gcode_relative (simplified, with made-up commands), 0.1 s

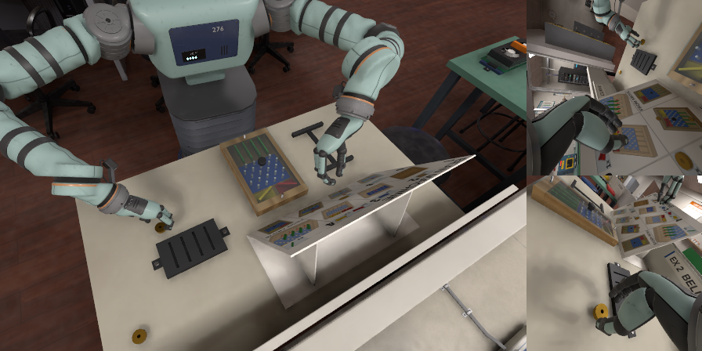R 535 -247 40, 0 0 -100, 51 86 0, 37, tips 13 14 105, 18 64 106, 4 64 105. L 650 124 225, 46 12 -88, -26 96 0, 14, tips 12 -26 105, 18 -52 105, 4 -52 105. Base. Camera 868 -126 653, -51 23 -83, 35 93 4

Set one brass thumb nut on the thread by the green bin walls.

T1 G91 G1 X0.1 Y0.1 Z-4.3 A0.0 B0.0 C0.0 S37.0
T2 G91 G1 X0.0 Y0.0 Z0.0 A0.0 B0.0 C0.0 S13.2
